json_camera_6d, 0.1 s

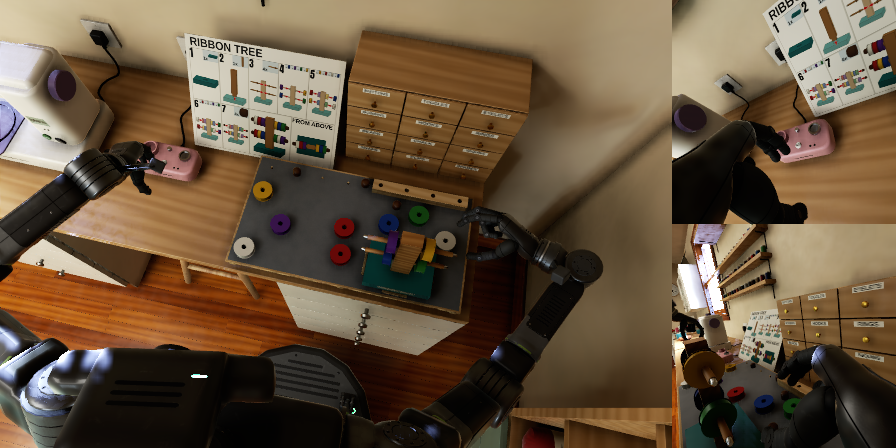R 288 32 954, -84 20 51, -25 -97 -3, 58, tips 15 10 124, 24 83 126, 6 83 125, -10 40 66, -21 39 59. L -429 -110 994, 0 39 92, 15 91 -38, 59, tips 15 -10 124, 24 -84 125, 6 -83 125, -10 -40 66, -21 -39 60. Base. Camera 1059, 0 -39 -92
{"right": {"position": [0.288, 0.032, 0.954], "rotation": [-0.484, 0.149, -0.862, -0.251, -0.968, -0.026], "gripper": 0.058, "thumb": [0.015, 0.010, 0.124], "index": [0.024, 0.083, 0.126], "middle": [0.006, 0.083, 0.125], "ring": [-0.010, 0.040, 0.066], "little": [-0.021, 0.039, 0.059]}, "left": {"position": [-0.429, -0.110, 0.994], "rotation": [0.989, -0.136, 0.059, 0.149, 0.912, -0.381], "gripper": 0.059, "thumb": [0.015, -0.010, 0.124], "index": [0.024, -0.084, 0.125], "middle": [0.006, -0.083, 0.125], "ring": [-0.010, -0.040, 0.066], "little": [-0.021, -0.039, 0.060]}, "base": [0.000, 0.000, 0.000]}

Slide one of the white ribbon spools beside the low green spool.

{"right": {"position": [0.285, 0.026, 0.972], "rotation": [-0.589, 0.223, -0.777, -0.360, -0.933, 0.004], "gripper": 0.058, "thumb": [0.015, 0.010, 0.124], "index": [0.024, 0.083, 0.126], "middle": [0.006, 0.083, 0.125], "ring": [-0.010, 0.040, 0.066], "little": [-0.021, 0.039, 0.059]}, "left": {"position": [-0.429, -0.110, 0.994], "rotation": [0.989, -0.137, 0.058, 0.148, 0.912, -0.382], "gripper": 0.059, "thumb": [0.015, -0.009, 0.124], "index": [0.024, -0.084, 0.125], "middle": [0.006, -0.083, 0.125], "ring": [-0.010, -0.040, 0.066], "little": [-0.021, -0.039, 0.060]}, "base": [0.000, 0.000, 0.001]}
